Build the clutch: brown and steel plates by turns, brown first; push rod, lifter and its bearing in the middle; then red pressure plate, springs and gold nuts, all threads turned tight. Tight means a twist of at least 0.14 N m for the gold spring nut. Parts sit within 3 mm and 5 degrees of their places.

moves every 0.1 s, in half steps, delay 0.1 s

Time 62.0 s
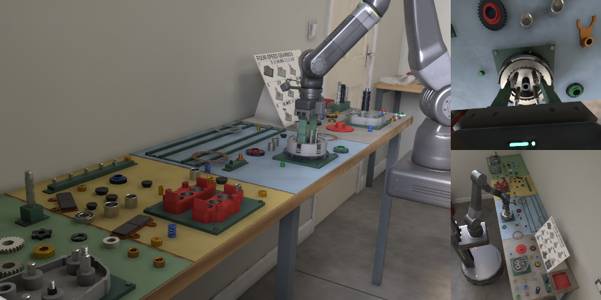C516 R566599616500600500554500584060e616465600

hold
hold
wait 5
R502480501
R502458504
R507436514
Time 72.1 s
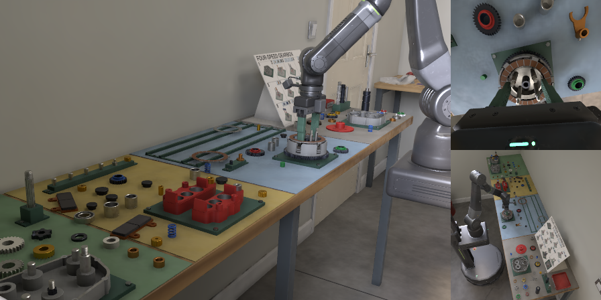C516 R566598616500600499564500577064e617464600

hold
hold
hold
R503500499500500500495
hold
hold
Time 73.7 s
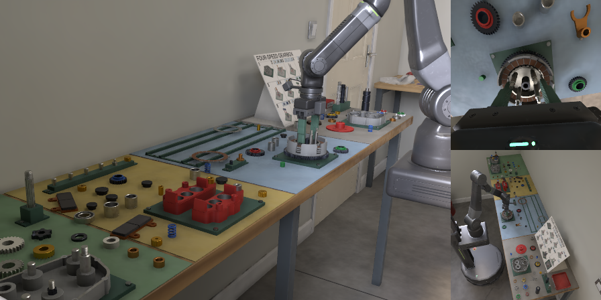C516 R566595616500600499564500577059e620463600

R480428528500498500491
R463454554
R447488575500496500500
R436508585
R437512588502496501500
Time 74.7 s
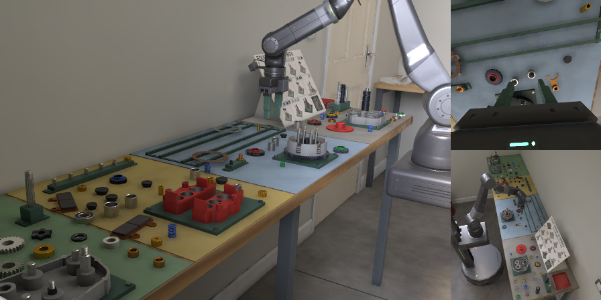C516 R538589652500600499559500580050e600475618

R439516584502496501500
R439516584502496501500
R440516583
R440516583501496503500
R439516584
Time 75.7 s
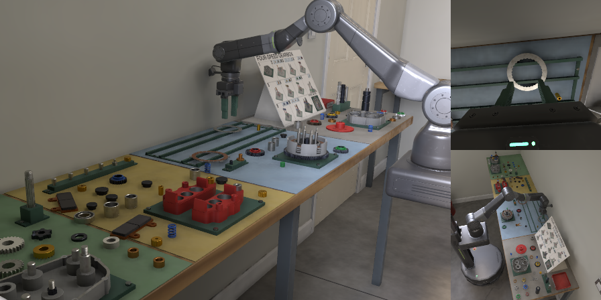C516 R506602694500600500554500584050e575510642

R502506501
hold
hold
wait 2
R501496498
hold
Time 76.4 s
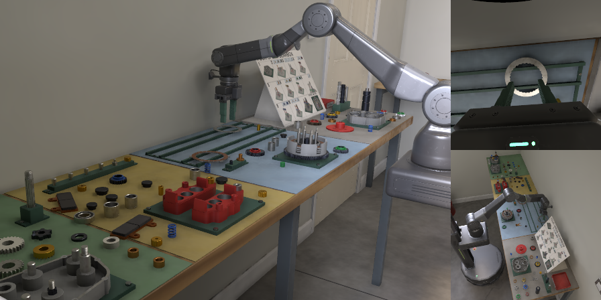C516 R506603694500600500554500584050e575510642

hold
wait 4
R503514499
R503530499
R503538499498502499500
R503532499498502499515
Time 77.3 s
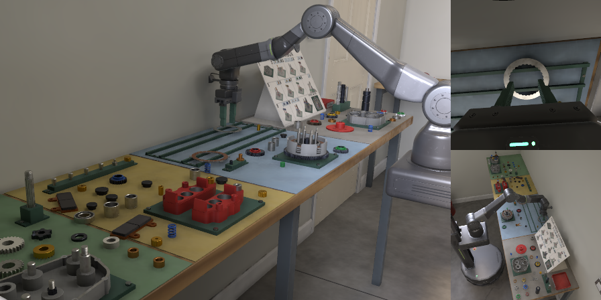C516 R506609694501600499555500584050e574513642

R503516499
R503504499502498501500
hold
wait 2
R503500499500500500500
hold
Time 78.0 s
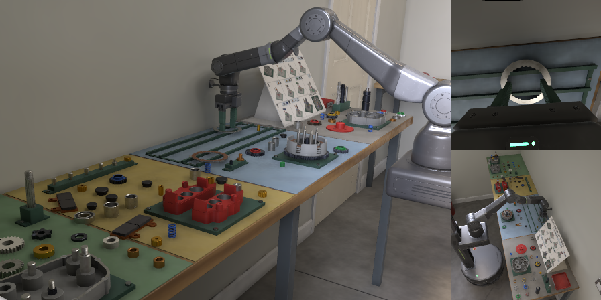C516 R506610694500600500554500584059e574514643

hold
R503478499
R506456494
R520438472
R539436447
R554448428
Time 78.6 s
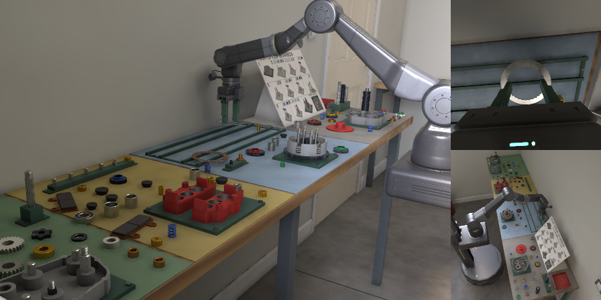C516 R511599688500600500554500584059e579502638

R563464417
R568472413
R566472412
R566472412
R566472412
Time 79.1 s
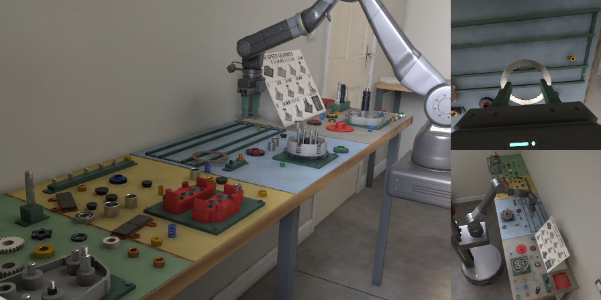C516 R530591663500600500554500584059e594481624

R568474413
R568474413
R566478412
R566482412
R566490412
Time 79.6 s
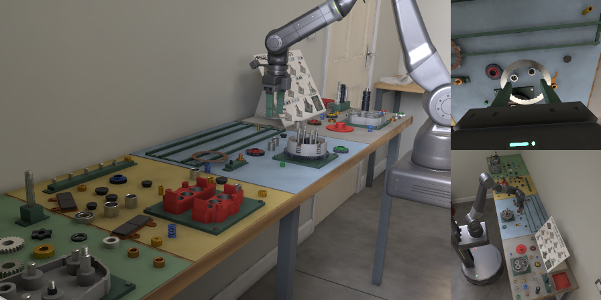C516 R547585641500600500554500584059e611467610

R569494411
R569500411
R564502415
R551502433
R535500456
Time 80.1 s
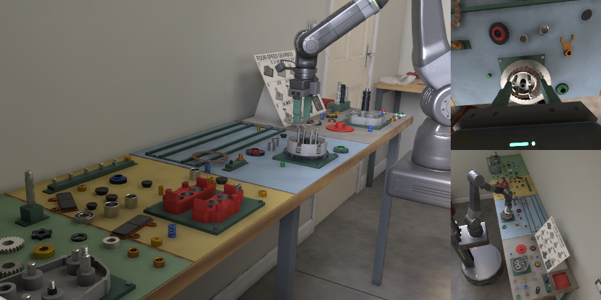C516 R564585619500600500554500584060e626461601

R519500479
hold
hold
hold
hold
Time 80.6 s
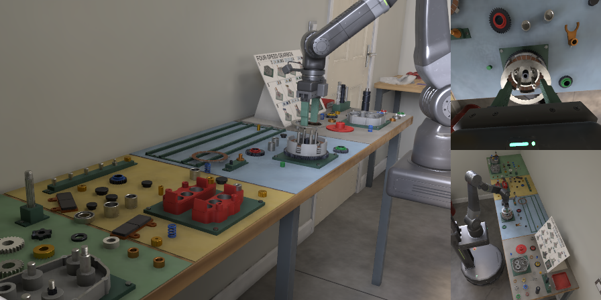C516 R566586616500600500554500584060e628460600

hold
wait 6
R500512500
R500528500
R500542500500502500500
R500546500
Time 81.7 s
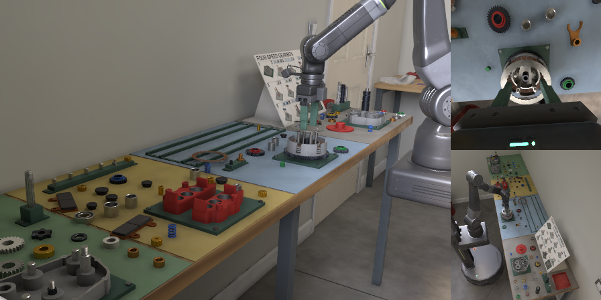C516 R566591616500600500555500584060e623462600

R502538501
R502526501
R503518499
R503512499
R502506501
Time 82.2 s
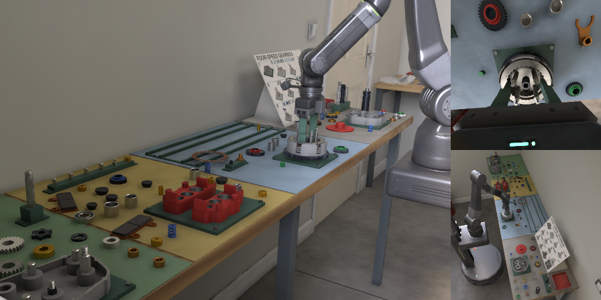C516 R566599616500600500555500584060e617464600

hold
hold
hold
R503498499500500500495
hold
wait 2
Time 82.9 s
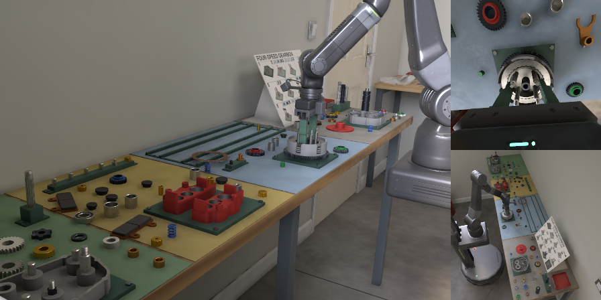C516 R566599616500600500555500584055e616464600

hold
R500500500
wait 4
R502480501
R500458500
R489436498
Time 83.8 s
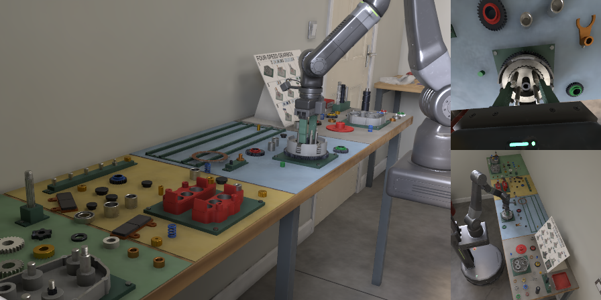C516 R565595616500600500555500584055e620463600

R470428495500498500497
R437454490
R409488486
R395508485
R395514485499498502500
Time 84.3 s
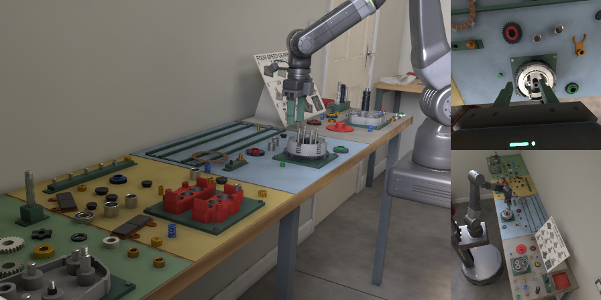C516 R547586613501600500554500584052e614466599

R395516485
R398518484499498502500
R400522486
R400524486502498501500
R400524486
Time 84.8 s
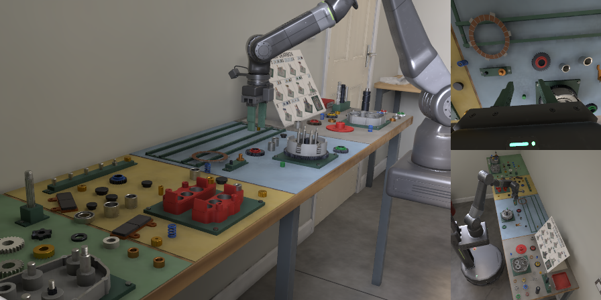C516 R518591608501600500553500585052e592479596

R401524484499498502500
R403524485499498502500
R412528486
R442534491
R473534497
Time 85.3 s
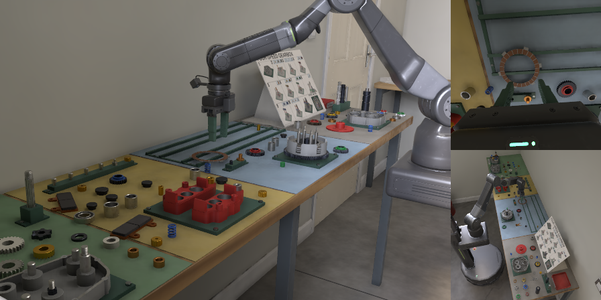C516 R495599604501600500552500586052e574497594

R496520500
hold
hold
hold
hold
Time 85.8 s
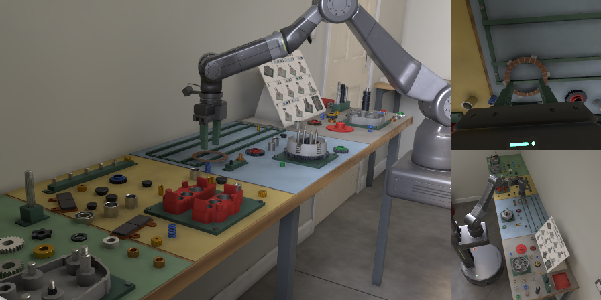C516 R493603604500600500552500586052e573499594

hold
hold
R503496502
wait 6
R503514499
R503532499
R503538499
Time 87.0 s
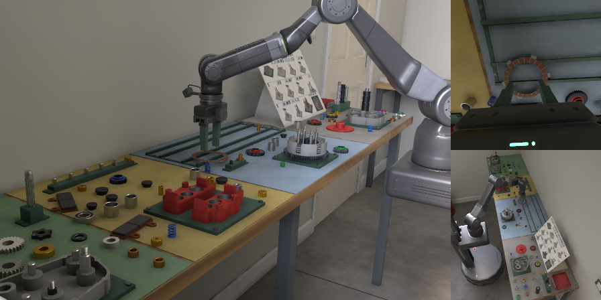C516 R493606604500600500552500586052e572500594

R502530501499500502518
R504516500
R504504500502498501500
hold
hold
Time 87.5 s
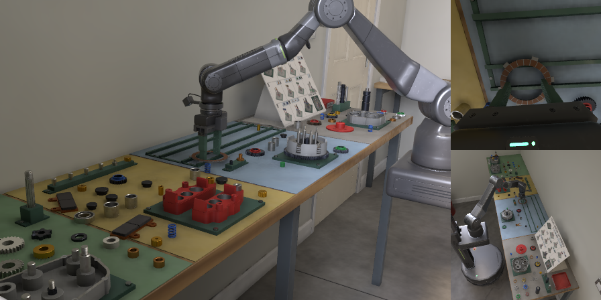C516 R493610604499600500551500586064e571502593

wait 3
R503482502
R506464502
R524442503500502500500
R548432507
R571438512500504500500
